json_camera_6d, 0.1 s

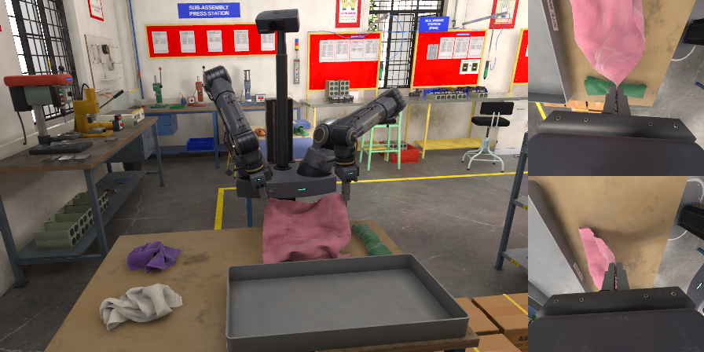R 5 91 1205, 28 90 33, -9 -31 95, 2. L 297 74 1228, 11 94 32, -9 -31 94, 2. Base. Camera 665, -3 -95 -32
{"right": {"position": [0.005, 0.091, 1.205], "rotation": [-0.955, 0.297, 0.012, -0.086, -0.315, 0.945], "gripper": 0.002}, "left": {"position": [0.297, 0.074, 1.228], "rotation": [-0.989, 0.138, -0.053, -0.094, -0.314, 0.945], "gripper": 0.002}, "base": [0.000, 0.000, 0.000]}

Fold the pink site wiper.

{"right": {"position": [0.004, 0.099, 1.230], "rotation": [-0.955, 0.296, 0.011, -0.087, -0.316, 0.945], "gripper": 0.000}, "left": {"position": [0.296, 0.083, 1.252], "rotation": [-0.989, 0.136, -0.052, -0.093, -0.317, 0.944], "gripper": 0.000}, "base": [0.000, 0.000, -0.001]}
